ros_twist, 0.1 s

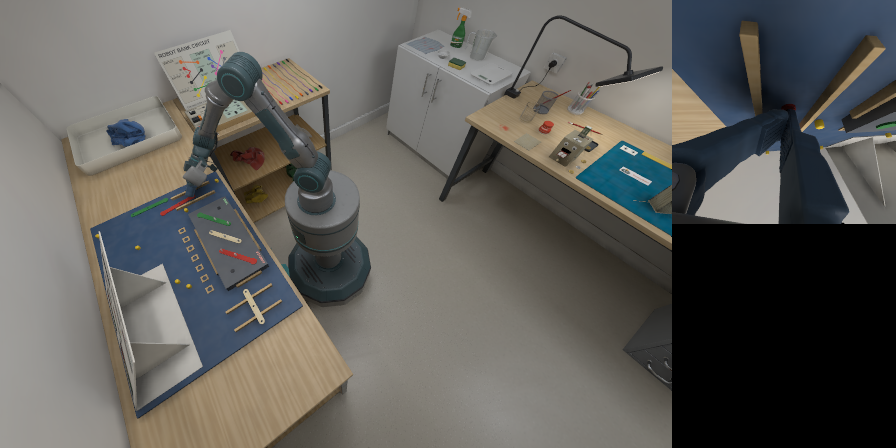R 478 -307 868, 65 17 -74, 8 96 28, 0. Base. Camera 399 710 1778, -31 -47 -83, -82 58 -2

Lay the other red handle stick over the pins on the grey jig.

twist: {linear: {x: -0.143, y: 0.008, z: -0.004}, angular: {x: 0.00, y: 0.00, z: 0.00}}
gripper: {position: 0.000}
cmd_vel: {linear: {x: 0.000, y: 0.000}, angular: {z: 0.00}}
